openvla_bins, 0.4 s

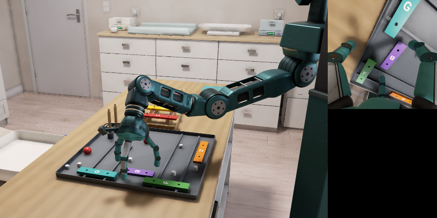R -96 174 1035, -2 96 27, 26 -26 93, 134, tips 0 -76 152, 65 37 153, -65 38 153. Base. Camera 1366, 0 -93 -35

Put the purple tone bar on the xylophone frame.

128 130 128 128 128 128 231 128 128 128 128 128 128 128 128 128 128 128 128
